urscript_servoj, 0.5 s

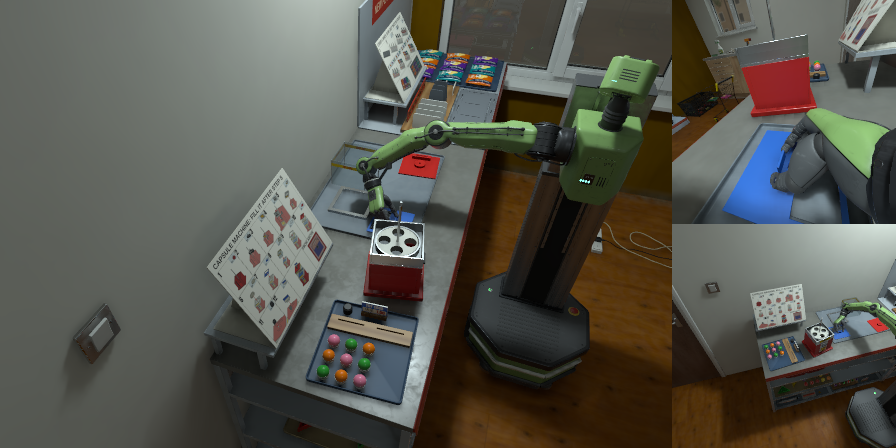R joints -50 83 39 83 109, 233 -601 30, -2 67 -74, 100 1 -2, 20, tips 15 22 124, 15 71 125, 6 43 75, -10 40 66. Torso joints 615. Base. Camera 1530 -308 1210, -69 -28 -67, -36 93 -2
servoj([-0.8806, 1.4419, 0.6875, 1.4568, 1.9064])
rq_move(201)
set_thumb([0.015, 0.022, 0.124])
set_index([0.015, 0.071, 0.125])
set_middle([0.006, 0.043, 0.075])
set_ring([-0.010, 0.040, 0.066])
set_torso([0.615])
set_base([0.000, 0.000, 0.0000])

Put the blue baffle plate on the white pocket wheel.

rq_move(254)
set_thumb([0.016, 0.035, 0.122])
set_index([0.016, 0.057, 0.123])
set_middle([0.006, 0.043, 0.072])
set_ring([-0.010, 0.040, 0.064])
